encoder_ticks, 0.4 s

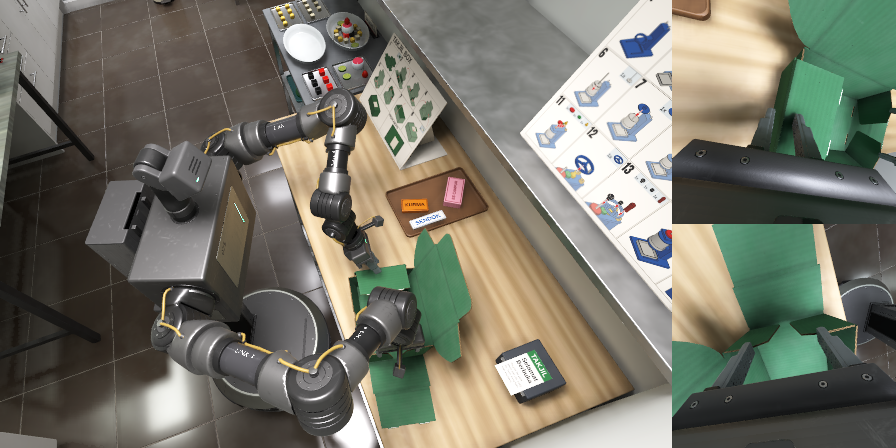R joints 114 27 -121 98 -67 18 61, 548 -235 99, 0 0 -100, -99 -14 0, 88. L joints 112 4 -112 118 -63 -18 36, 497 8 102, 45 -17 -88, 16 -95 27, 26. Torso joints 695. Base. Camera 489 -530 1183, -9 53 -84, 100 2 -9
3340,2352,669,3164,1282,2251,2743,88,3325,2088,774,3395,1331,1839,2457,26,695,0,0,2048

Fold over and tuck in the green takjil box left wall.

3326,2349,666,3156,1286,2248,2739,47,3323,2085,772,3388,1329,1849,2451,26,695,0,0,2048
